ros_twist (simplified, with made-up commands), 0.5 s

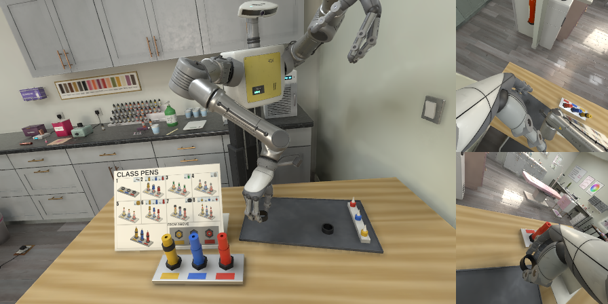R 612 -392 107, 0 0 -100, 27 -96 0, 29, tips 14 26 134, 26 71 135, 6 70 135, -11 46 61. L 694 -204 586, -42 -54 -73, -79 -17 59, 104, tips 9 10 133, 25 -112 135, 6 -113 135, -11 -113 131. Base. Camera 1109 -708 593, -83 38 -40, 46 88 -12

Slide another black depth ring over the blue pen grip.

right_twist: {linear: {x: -0.017, y: -0.224, z: 0.085}, angular: {x: 0.00, y: 0.00, z: 0.00}}
right_gripper: {position: 0.014}
right_thumb: {thumb_x: -0.002, thumb_y: -0.001, thumb_z: 0.000}
right_index: {index_x: 0.000, index_y: 0.000, index_z: 0.000}
right_middle: {middle_x: 0.000, middle_y: 0.000, middle_z: 0.000}
right_ring: {ring_x: 0.000, ring_y: 0.000, ring_z: 0.000}
left_twist: {linear: {x: 0.000, y: 0.000, z: 0.000}, angular: {x: 0.00, y: 0.00, z: 0.00}}
left_gripper: {position: 0.104}
left_thumb: {thumb_x: 0.000, thumb_y: 0.000, thumb_z: 0.000}
left_index: {index_x: 0.000, index_y: 0.000, index_z: 0.000}
left_middle: {middle_x: 0.000, middle_y: 0.000, middle_z: 0.000}
left_ring: {ring_x: 0.000, ring_y: 0.000, ring_z: 0.000}
cmd_vel: {linear: {x: 0.000, y: 0.000}, angular: {z: 0.000}}
